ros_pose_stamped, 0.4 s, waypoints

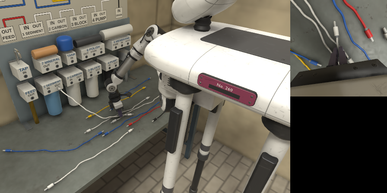R 645 -62 23, -9 -19 -98, -90 43 0, 6. Base. Camera -154 637 855, 54 -63 -55, -74 -67 3
pose: {position: {x: 0.6450, y: -0.0624, z: 0.0226}, orientation: {x: 0.530, y: -0.841, z: 0.057, w: 0.089}}
gripper: {position: 0.0055}
base: {forward: 0.0000, left: 0.0000, turn_left: 0.000}

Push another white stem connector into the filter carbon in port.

pose: {position: {x: 0.6447, y: -0.0628, z: 0.0241}, orientation: {x: 0.530, y: -0.842, z: 0.056, w: 0.089}}
gripper: {position: 0.0285}
